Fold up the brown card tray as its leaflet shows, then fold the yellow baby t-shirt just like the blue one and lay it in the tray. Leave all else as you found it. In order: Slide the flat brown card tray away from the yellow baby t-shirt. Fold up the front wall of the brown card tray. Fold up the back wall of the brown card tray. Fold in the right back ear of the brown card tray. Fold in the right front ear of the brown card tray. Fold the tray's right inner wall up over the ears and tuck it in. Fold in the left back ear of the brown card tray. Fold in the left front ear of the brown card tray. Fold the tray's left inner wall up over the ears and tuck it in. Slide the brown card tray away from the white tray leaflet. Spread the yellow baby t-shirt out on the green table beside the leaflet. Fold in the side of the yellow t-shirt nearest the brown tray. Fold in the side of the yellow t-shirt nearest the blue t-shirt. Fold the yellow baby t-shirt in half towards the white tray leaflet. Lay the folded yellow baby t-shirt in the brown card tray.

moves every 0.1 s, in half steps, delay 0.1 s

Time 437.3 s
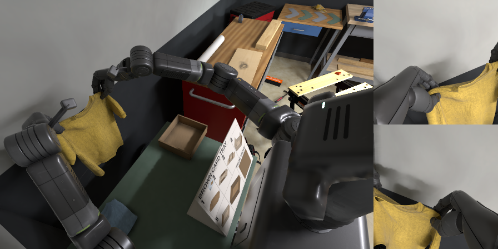C549 R419605378457588480416469545000t516545622i522558625m504554623r487553622l473555609e532600396 L399605339492588547584531456000t515453621i520441625m504443624r488446622l473444609e454626259

hold
hold
hold
Re503488501
Re509468504
Re515454505
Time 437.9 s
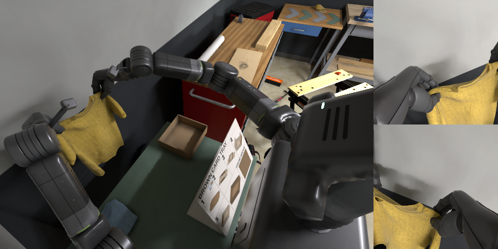C549 R419605378457588480416469545000t516545622i522558625m504554623r487553622l473555610e533597397 L399605339492588547584531456000t515453621i520441625m504443624r488446622l473444609e454626259

Re513450502
Re512454500
Re510456497
Re507450493
Re506452491
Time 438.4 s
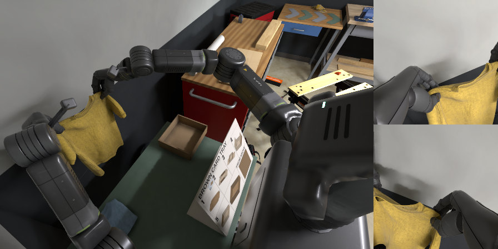C549 R419605378457588480416469545000t516545622i522558625m504554623r487553622l473555610e536584396 L399605339492588547584531456000t515453621i520441625m504443624r488446622l473444609e454626259

Re505454490
Re503454486
Re502464487
hold
hold
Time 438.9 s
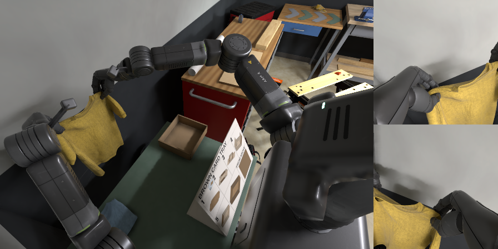C549 R419605378457588480416469545000t516545622i522558625m504554623r487553622l473555609e538574394 L399605339492588547584531456000t515453621i520441625m504443624r488446622l473444609e454626259

hold
hold
hold
Le509504515
L502496496e518508529
Le518508529
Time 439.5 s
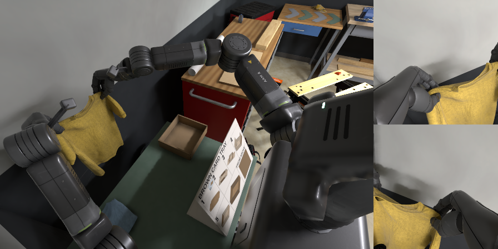C549 R419605378457588480416469545000t516545622i522558625m504554623r487553622l473555609e538574394 L399605339492588547584531456000t515453621i520441625m504443624r488446622l473444609e456627262

hold
hold
hold
hold
hold
R501514502505492501500 L498514501499510505500e493504485
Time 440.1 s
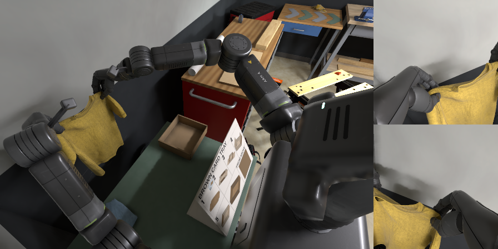C549 R419605378457588480416469545000t516545622i522558625m504554623r487553622l473555610e538574394 L399605339492588547584531456000t515453621i520441625m504443624r488446622l473444609e457628264

R499530505508484502500 L495530508498518508500e488510470
R496540509511480503500 L493540507497522511500e487512463
R496538509511480503500 L493540507497524511500e488508465
R498538508512480504500 L494540506497524511500e486504466
R497538507512480504500 L495538508497522511500e487500471
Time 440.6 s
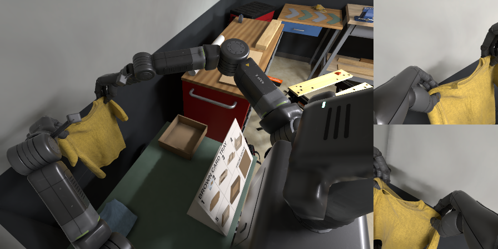C549 R418615381458589481411464527000t516545622i522558625m504554623r487553622l473555610e538581397 L397615342493589546571537439000t515453621i520441625m504443624r488446622l473444609e454630255

R498538508511480503500 L495536508497522511500e489498474
R498536508509480504500 L495534508497522511500e489494478
R498536508509480504500 L494536506497522511500e494498487
R498538508511480503500 L493538507497522511500
R498538508512480504500 L495538508497522511500
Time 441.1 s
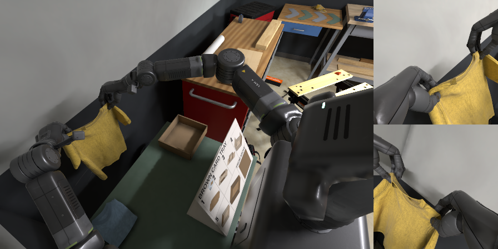C549 R417625384459590482409460506000t516545622i522558625m504554623r487553622l473555610e537590398 L395625345493589544553541426000t515453621i520441625m504443624r488446622l473444609e452630251

R498538508512478504500 L496538509497522511500
R498536508511480503500 L495536508497522511500
R499534505511482503500 L495532508496522509500
R501520502508488502500 L497518502499514505500
R502504499 L501504497
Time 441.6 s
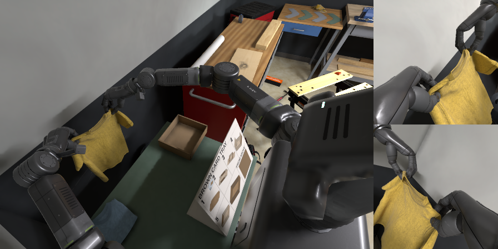C549 R416635386460590484410458488000t516546622i522558625m504554623r487553622l473555610e535602398 L393635347494590543535542416000t515453621i520441625m504443624r488446622l473444609e453630253

hold
hold
hold
R501498497
L502498499
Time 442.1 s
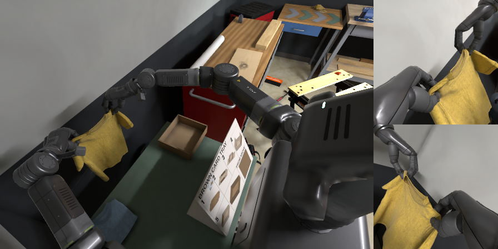C549 R416635386460590484410458487000t516546622i522558625m504554623r487553622l473555610e535602398 L394635347494590543535543416000t515453621i520441625m504443624r488446622l473444609e453630253

R500498496
R500496496
hold
hold
hold
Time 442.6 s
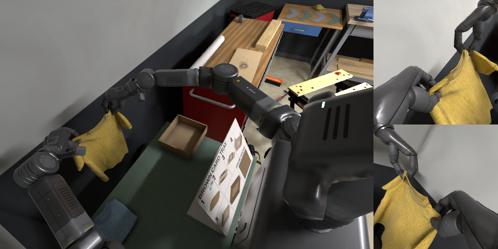C549 R416635386460590484410458487000t516546622i522558625m504554623r487553622l473555610e535602398 L394635347494590543535543416000t515453621i520441625m504443624r488446622l473444609e453630253

hold
hold
hold
hold
hold
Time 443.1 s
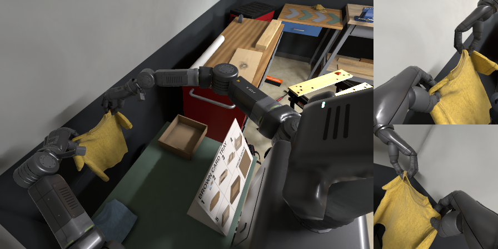C549 R416635386460590484410458487000t516546622i522558625m504554623r487553622l473555610e534602398 L394635347494590543535543416000t515453621i520441625m504443624r488446622l473444609e453630253

hold
hold
R501516502503494501500 L500516500
R500536507503490501500 L499536505498500501500
R499546510503488501500 L499546510
R499544510505488501500 L499544510
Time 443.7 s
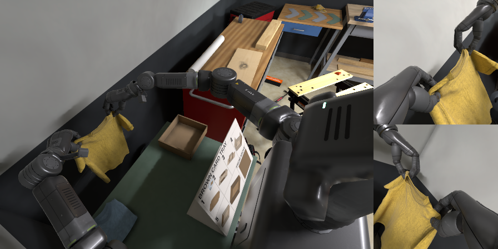C549 R415641388461590483411458481000t516546622i522558625m504554623r487553622l473555609e533608396 L393641349494590542534542416000t515453621i520441625m504443624r488446622l473444609e454632254

R501544509505488501500 L500544507
R501544506504488502500e482530485 L500544504
R503546505503490501500 L501546502
R501548502504494500500 L503552501500498500500
R502552499504496502500 L503554501500496500500
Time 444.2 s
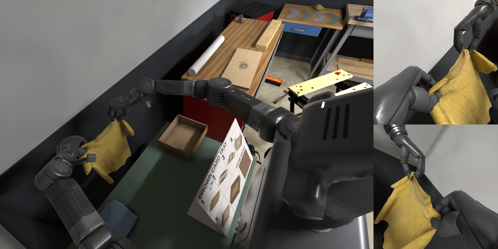C549 R415654390462591483414458472000t516546622i522558625m504554623r487553622l473555610e530616393 L393655351494590542535542416000t515453621i520441625m504443624r488446622l473444609e457636256

R504552500504496502500 L502552499500496500500
R504554500503496501500 L503552498500496500500
R503552501503496501500 L504550500501496502500
R503552501504496502500 L503554498501496502500
R505548497504496500500 L505550497500496500500
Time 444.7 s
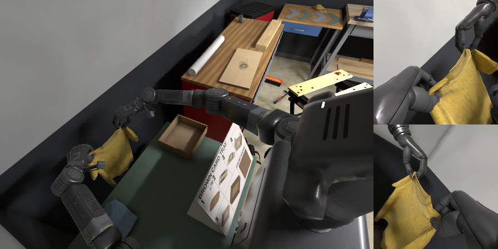C549 R415669391461590483416457467000t516546622i522559625m504554623r487553622l473555610e528625389 L393669352491590542538542418000t515453621i520441625m504443624r488446622l473444609e460642257

R522536489505496497500 L522536489496498498500
R538518482504494495500e531502521 L539518483495500499500
R549510480503494493500e538494528 L549512477493500497500
R550508479503496493500e540494527 L552512478493500497500
R549512477503496493500e538494524 L548512478493500497500
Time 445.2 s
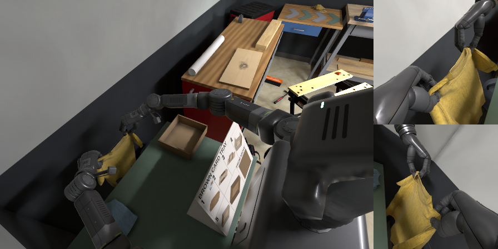C549 R425676387465593485416462462000t516546622i522559625m504554623r487553622l473555610e536627394 L402676348493592538539538416000t515453621i520441625m504443624r488446622l473444609e464651250

R545514477502496492500 L544514480493500497500
R528506485 L527506486496500498500
R510500494501498497500
hold
L501498497
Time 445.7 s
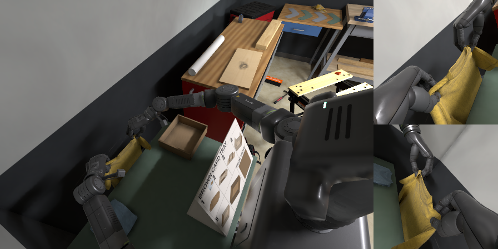C549 R431679385469594485415466460000t516546622i522559625m504554623r487553622l473555610e541626397 L408679345494594535540534415000t515453621i520441625m504443624r488446622l473444609e466655246

hold
R502496496
hold
hold
hold
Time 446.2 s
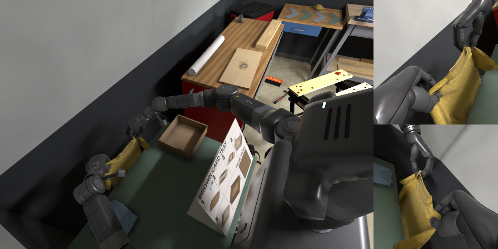C549 R431678385469594485415466460000t516546622i522559625m504554623r487553622l473555610e541626397 L409679345494593535540534415000t515453621i520441625m504443624r488446622l473444609e466655246

hold
hold
hold
hold
hold
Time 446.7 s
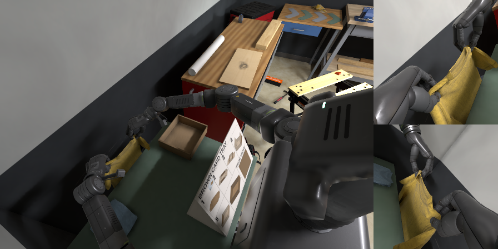C549 R431678385469594485415466460000t516546622i522559625m504554623r487553622l473555610e541626397 L409679345494593535540534415000t515453621i520441625m504443624r488446622l473444609e466655246

hold
hold
hold
hold
hold
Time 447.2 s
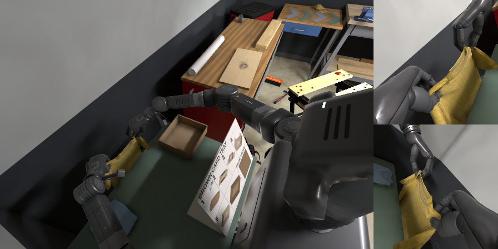C549 R431678385469594485415466460000t516546622i522559625m504554623r487553622l473555610e541626397 L409679345494593535540534415000t515453621i520441625m504443624r488446622l473444609e466655246

hold
hold
hold
hold
hold
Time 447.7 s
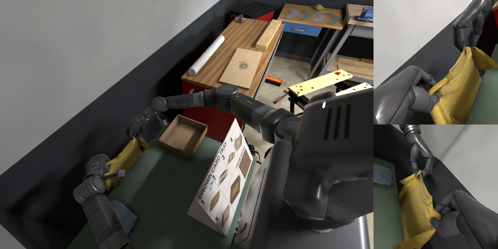C549 R431678385469594485415466460000t516546622i522559625m504554623r487553622l473555610e541626397 L409679345494593535540534415000t515453621i520441625m504443624r488446622l473444609e466655246

hold
hold
hold
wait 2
Le508504514
L501496497e517510525
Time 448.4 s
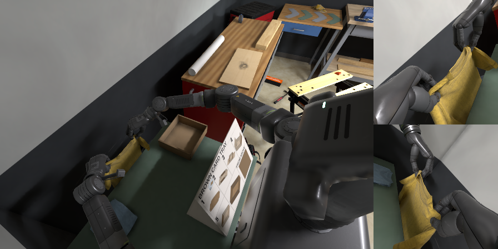C549 R431678385469594485415466460000t516546622i522559625m504554623r487553622l473555610e541625397 L408679345494593535540534415000t515453621i520441625m504443624r488446622l473444609e467655247

Le522512529
hold
L501498497e507502512
L500498496500500500500
hold
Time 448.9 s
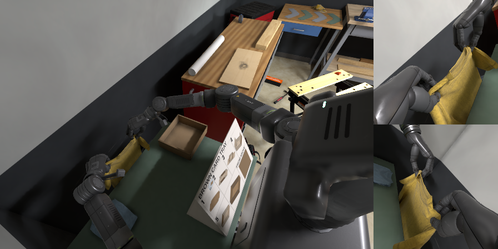C549 R431678385469594485415466460000t516546622i522559625m504554623r487553622l473555610e541625397 L408679346494593535540534415000t515453621i520441625m504443624r488446622l473444609e470657251

hold
hold
hold
R518502491503498498500 L518500491495500499500e497502490
R533506485504498495500 L534506486489500497500e494506475
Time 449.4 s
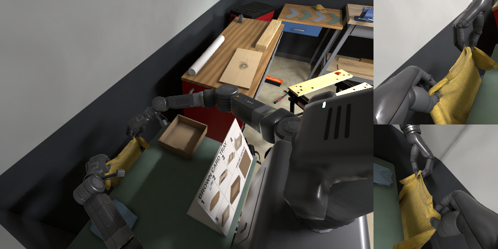C549 R432679384470594486415467459000t516546622i522559625m504554623r487553622l473555610e542625397 L410679345495594534540533414000t515453621i520441625m504443624r488446622l473444609e470658250

R541508482505498492500 L542510484489498497500e493506469
R541508482504496491500 L542508484489498497500e492502472
R541508482504496491500 L543508486488500496500e489498474
R539508483504498491500 L540508485488500496500e488496477
R543510483504498488500 L542508484486500497500e494500483
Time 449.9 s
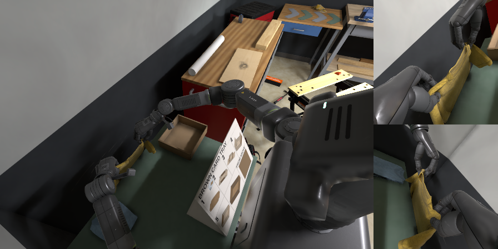C549 R443682380478597489414475456000t516545622i522559625m504554623r487553622l473555610e548622401 L421682341497597523542522412000t515453621i520441625m504443624r488446622l473444609e468659242

R549508480503498486500 L546508484486500497500e495498484
R550508479503498486500 L551510483486500497500e491496482
R547508481502500487500 L546508484488500496500e494498487
R529504487501500490500 L528504488491500496500
R511500495
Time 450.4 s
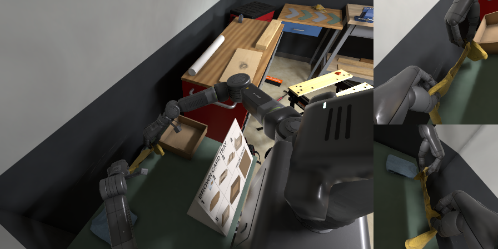C549 R454685376488599491412485455000t516545622i522559625m504554623r487553622l473555609e553617404 L432685337500599512543510410000t515453621i520441625m504443624r488446622l473444609e467659238

R501498497
hold
L501498497
hold
R503496498
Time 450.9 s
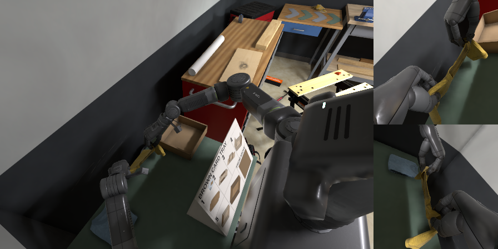C549 R454685376489599491412486455000t516545622i522559625m504554623r487553622l473555610e553617404 L432685337501599511542510410000t515453621i520441625m504443624r488446622l473444609e467659239

R503494498
hold
hold
R501498497
hold
hold
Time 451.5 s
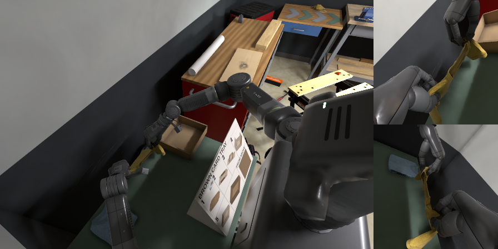C549 R455685376489599491412486455000t516545622i522559625m504554623r487553622l473555609e553617404 L432685337501599511542510410000t515453621i520441625m504443624r488446622l473444609e467659239

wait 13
B494498500
B481494500
B467489500
B457486500
B454486500
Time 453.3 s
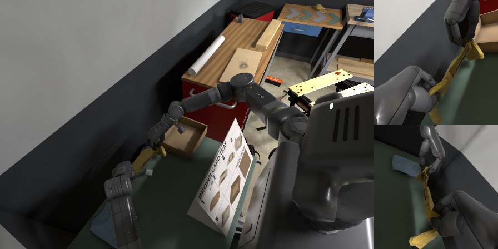C549 R464685374490599490412486455000t516545622i522559625m504554623r487553622l473555609e567616402 L441685336501599511542510410000t515453621i520441625m504443624r488446622l473444609e480659236

B460487500
B474491500
B490497500
hold
hold
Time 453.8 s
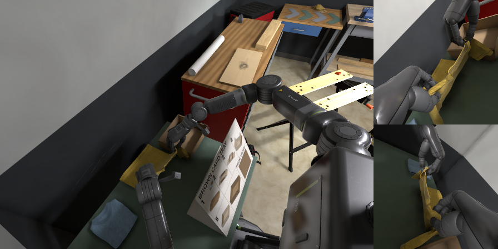C549 R482684372488599491412485455000t516545622i522559625m504554623r487553622l473555609e578617399 L459684333500599511542510410000t515453621i520441625m504443624r488446622l473444609e493658235

hold
L512492497501500502500
hold
hold
hold
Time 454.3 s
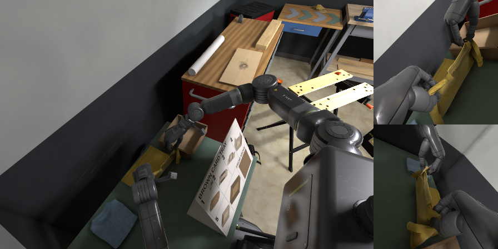C549 R481684372489599491412486455000t516545622i522559625m504554623r487553622l473555609e579617400 L458684333500599512542511410000t515453621i520441625m504443624r488446622l473444609e493659235

hold
hold
hold
hold
hold
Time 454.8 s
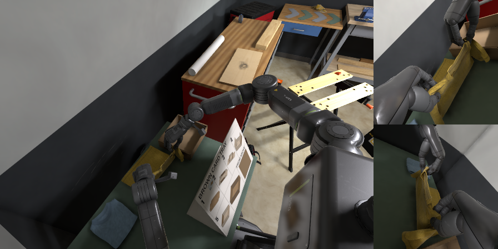C549 R480685372489599490412486455000t516545622i522559625m504554623r487553622l473555609e579617400 L457685334500599512543510410000t515453621i520441625m504443624r488446622l473444609e493659235

Le521516515
Le539530530
Le549532538
L501498497e548528541
Le548524544
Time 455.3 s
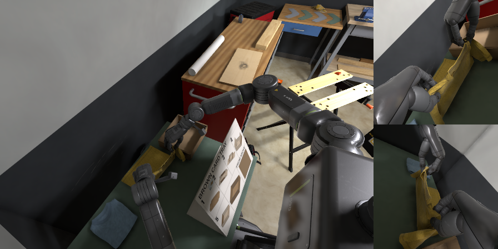C549 R480684372489599491412486455000t516545622i522559625m504554623r487553622l473555609e579617400 L457685333501599512543510410000t515453621i520441625m504443624r488446622l473444609e502665242

Le547518542
Le532510530
hold
hold
hold
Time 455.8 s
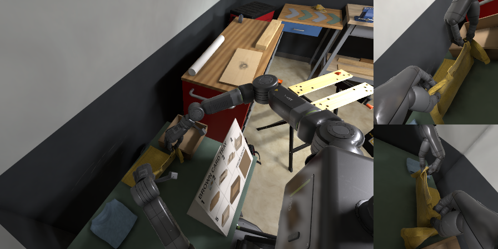C549 R480685372489599490412486455000t516545622i522559625m504554623r487553622l473555609e579617400 L457685333500599512543510410000t515453621i520441625m504443624r488446622l473444609e509668248

hold
hold
hold
hold
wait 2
R483478506499502503500 L482478504504498502500e474484495
